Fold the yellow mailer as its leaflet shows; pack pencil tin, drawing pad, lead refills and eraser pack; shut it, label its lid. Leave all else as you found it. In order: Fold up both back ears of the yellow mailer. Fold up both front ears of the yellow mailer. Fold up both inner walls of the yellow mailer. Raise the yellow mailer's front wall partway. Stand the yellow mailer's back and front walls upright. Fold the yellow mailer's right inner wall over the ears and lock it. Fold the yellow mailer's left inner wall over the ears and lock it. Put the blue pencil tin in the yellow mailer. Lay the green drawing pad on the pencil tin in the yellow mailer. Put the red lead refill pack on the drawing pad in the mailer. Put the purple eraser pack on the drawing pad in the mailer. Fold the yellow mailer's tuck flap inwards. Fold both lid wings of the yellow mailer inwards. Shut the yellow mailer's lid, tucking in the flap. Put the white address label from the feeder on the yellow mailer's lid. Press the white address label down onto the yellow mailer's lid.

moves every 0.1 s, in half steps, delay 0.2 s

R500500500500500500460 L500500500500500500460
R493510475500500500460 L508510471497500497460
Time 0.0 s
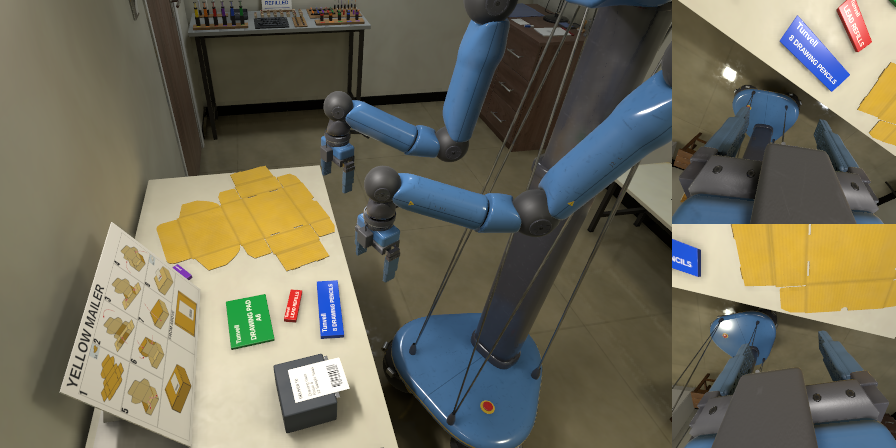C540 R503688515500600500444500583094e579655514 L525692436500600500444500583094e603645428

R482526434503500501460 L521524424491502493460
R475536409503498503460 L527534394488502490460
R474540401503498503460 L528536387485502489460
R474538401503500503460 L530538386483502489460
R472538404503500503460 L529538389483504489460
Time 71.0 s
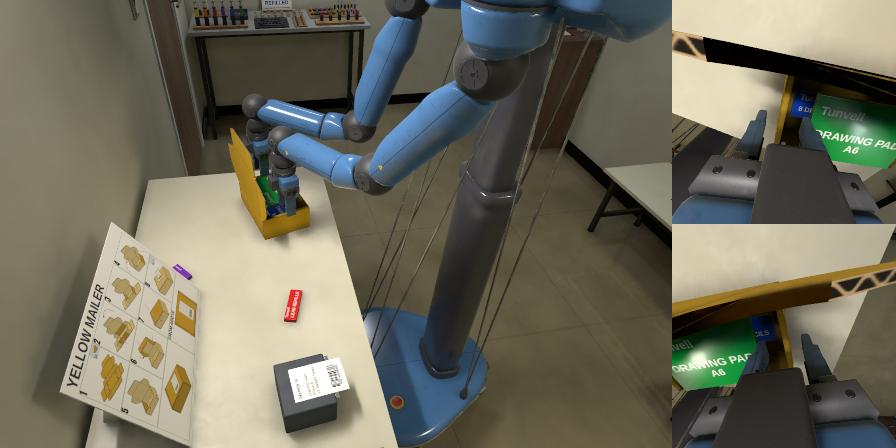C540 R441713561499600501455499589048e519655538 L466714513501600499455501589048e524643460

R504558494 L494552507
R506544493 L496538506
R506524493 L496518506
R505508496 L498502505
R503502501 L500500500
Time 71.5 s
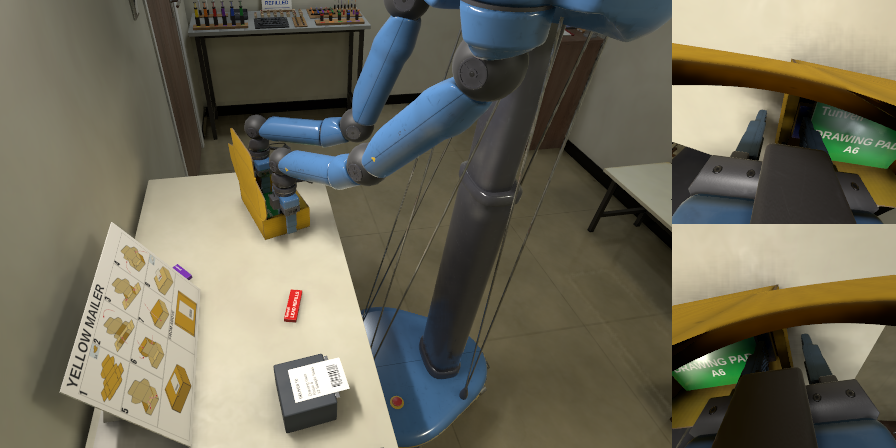C540 R441729561499600501455499589048e517655539 L466729513501600499455502589048e519639464

R498500507 L502500493
R498500507 L502498493
hold
L502500499
hold
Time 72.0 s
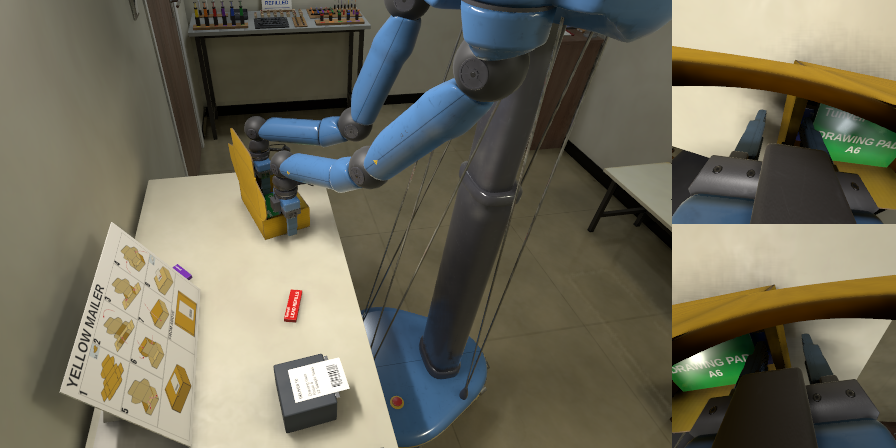C540 R441730562500600500454500589050e516654540 L466730512500600500455500589049e521640462

hold
hold
R498448501 L500452500
R500400500 L500404500
R503410497500498500500 L502384495
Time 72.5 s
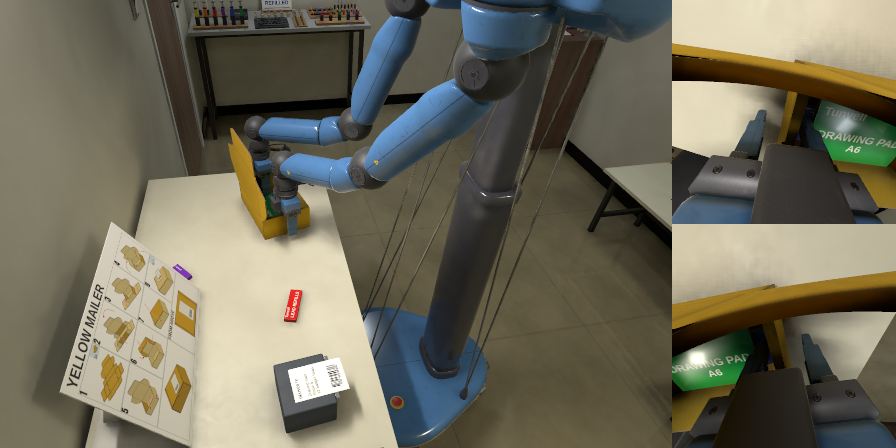C540 R441730562500600500455500589050e516654540 L466730512500600500455500589049e521641462

R510446488500496500500 L504382488501500502500
R526468450500490504500 L502386476505498507500
R545480409498486511508 L496392461508498510500
R555488385497486516500 L482398447511498513500
R558492382500486517500 L464406439511498513500
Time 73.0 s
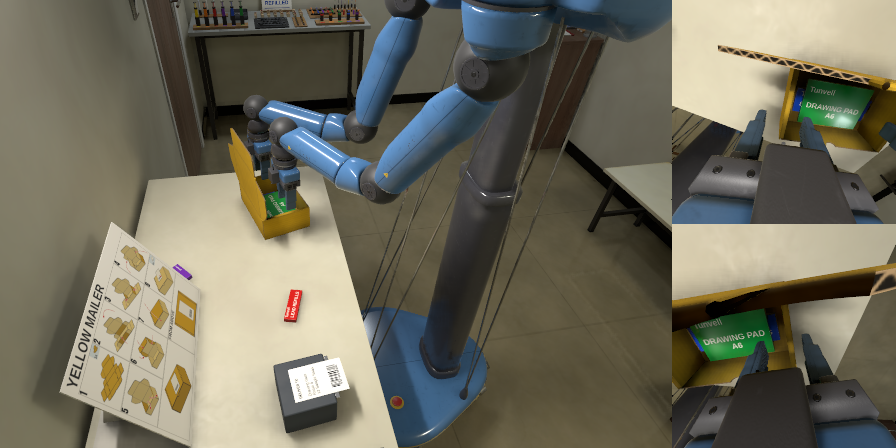C540 R443711557498600500451499587050e522656537 L467700510497600502454497589049e528647455

R557494383500486517500 L444418442508500510500
R555498383499486515500 L425428453504500505500
R551502385499484515500 L406442471497500497500
R548504384500482513500 L395452488491500493500
R542508390503480507500 L400462505489502489500
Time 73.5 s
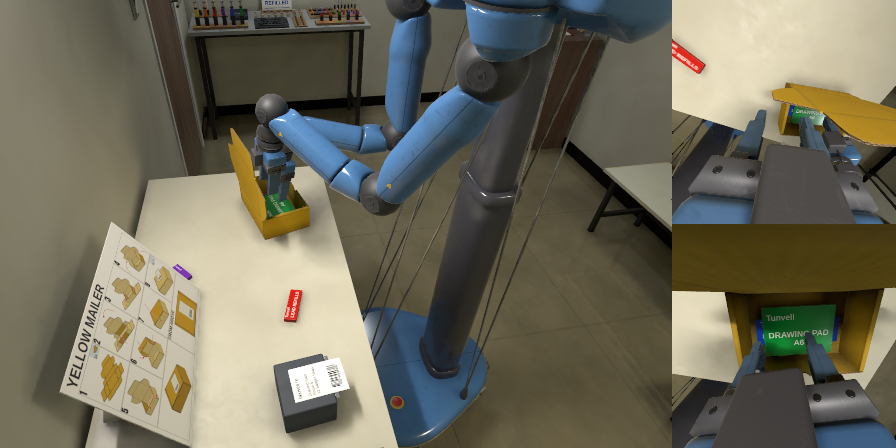C540 R458709525483598499441490580058e547658532 L455676495487599511455484588049e524647449

R537508399502480506500 L407472520489502487500
R530508410503480501500 L422478525490500491500
R523508423502482499500 L441482524494500496500
R516508434501484497500 L452488526497500497500
R516508439503484497500 L455490529
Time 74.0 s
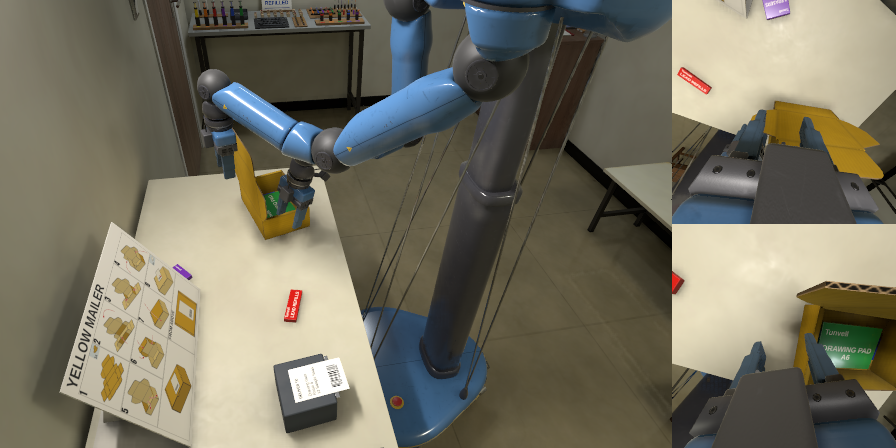C540 R469710497476597498428483568058e552658537 L428666497498600502454497589049e499625459

R515508432504482494500 L460490525499500498500
R517514408505474490500 L480494514
R514518384505466485500 L495498504
R513520374506462483500
R510520372506458481500
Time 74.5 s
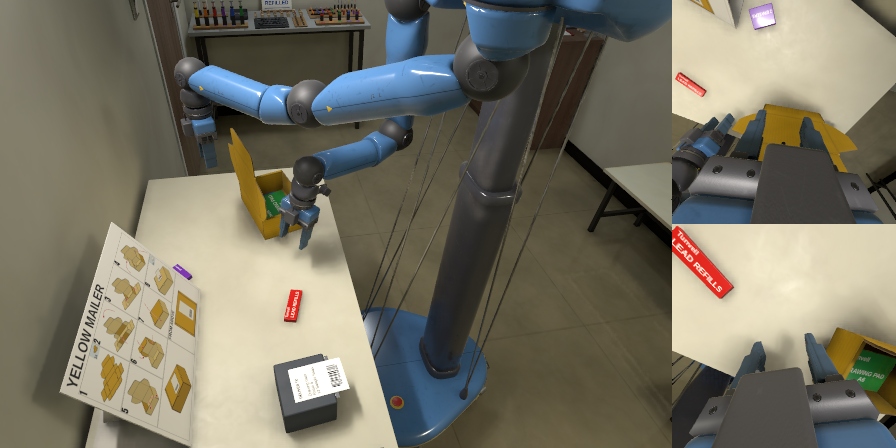C540 R473713476481598498416485552058e543658532 L418664504500600500454500589049e488604465

R506522374505456479500
R504524390504460483500
R501526435501474491500
R500524478499488496500
R499514498
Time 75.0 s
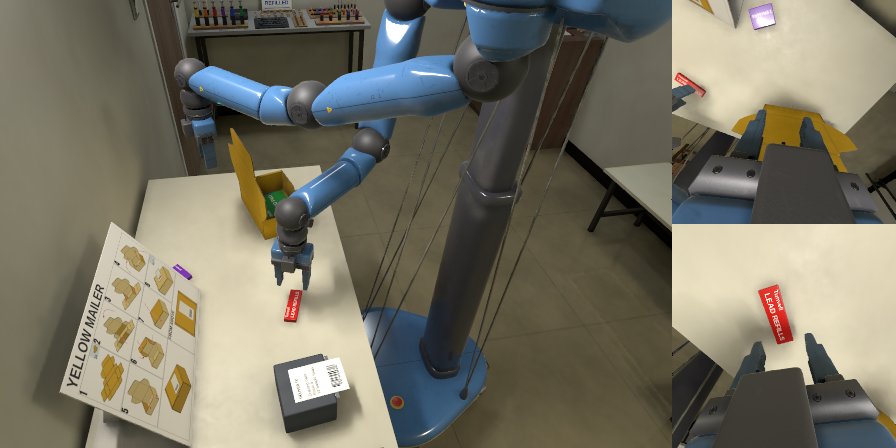C540 R475720443498600500401498516058e524653506 L418664503500600500454500589049e488604465

hold
hold
R500498500500498500500
L499500498
R500500500500500500500
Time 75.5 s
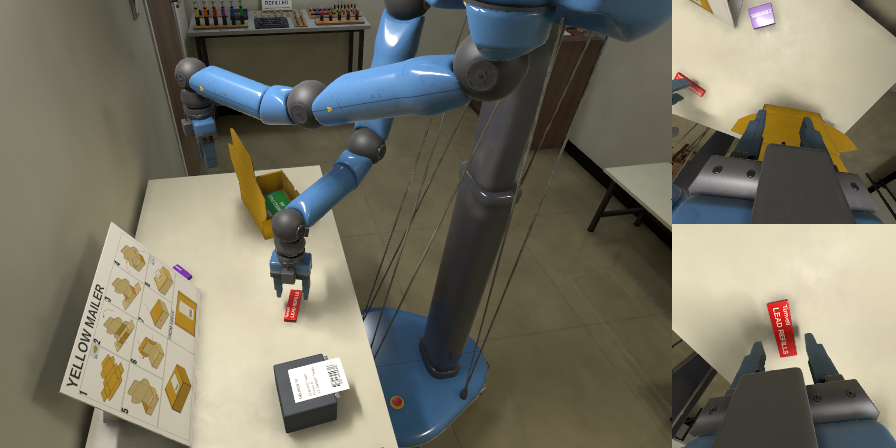C540 R475723440500600500401500511058e522651503 L418664504500600500455500589049e488605465

R500504500
R499516498
R500526494
R500532494
R500532494
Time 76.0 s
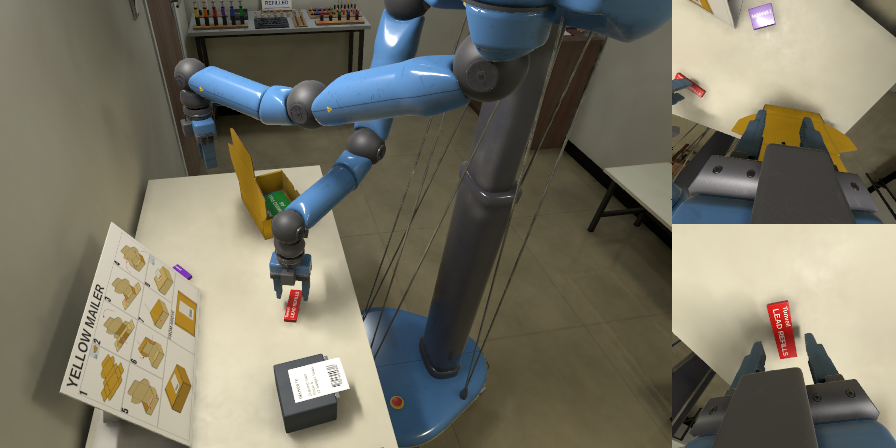C540 R475725440500600500401500510058e521651503 L418664503500600500454500589049e488604465

R499528498
R500520500
R500510500
hold
hold
